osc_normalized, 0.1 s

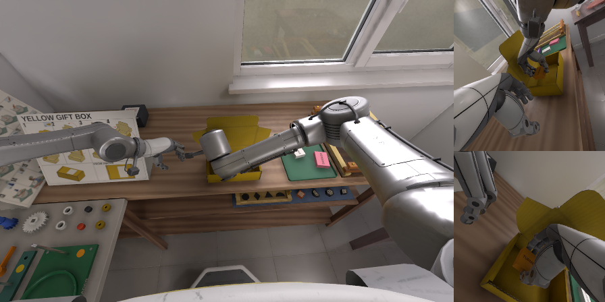R 578 1 103, 0 -9 -100, 100 -1 0, 40, tips 14 21 134, 25 78 135, 7 78 135, -11 77 131. L 542 167 133, 8 -11 -99, -57 81 -14, 49, tips 13 -18 134, 25 -83 135, 7 -83 135, -11 -84 131. Base. Camera 132 -4 697, 62 -5 -78, -8 -100 0

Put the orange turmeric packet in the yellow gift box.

[0.000, 0.000, -0.009, 0.000, 0.000, 0.000, 0.51, 0.000, 0.000, 0.000, 0.000, 0.000, 0.000, 0.000, 0.000, 0.000, 0.000, 0.000, 0.000, 0.000, 0.000, 0.000, 0.000, 0.000, 0.000, 0.06, 0.000, 0.000, 0.000, 0.000, 0.000, 0.000, 0.000, 0.000, 0.000, 0.000, 0.000, 0.000, 0.000, 0.000, 0.000]
